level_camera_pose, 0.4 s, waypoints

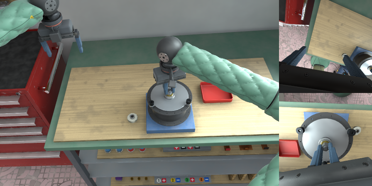R 55 758 627, 1 100 0, -97 1 -25, 18. L -334 607 721, 0 100 0, 99 0 10, 110. Camera 930, -6 77 63, 100 8 0
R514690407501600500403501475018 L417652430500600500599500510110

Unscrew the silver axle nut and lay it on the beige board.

R514690407501600500413500452033 L416652430500600500599500510110
